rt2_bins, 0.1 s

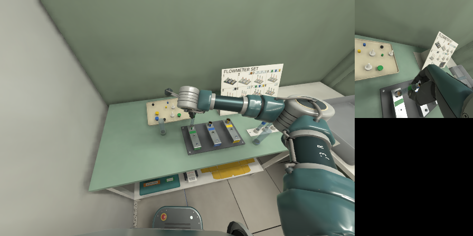R 541 -77 1011, 0 -1 -100, 84 -54 1, 4, tips 15 34 124, 16 61 125, 7 45 63, -10 43 55, -22 42 51. Base. Camera 131 -2 1477, 64 1 -77, 2 -100 0

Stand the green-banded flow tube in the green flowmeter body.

0 128 128 126 128 128 128 255 128 128 128 128 128 128 128 128 128 128 128 128 128 128 128 128 128 128
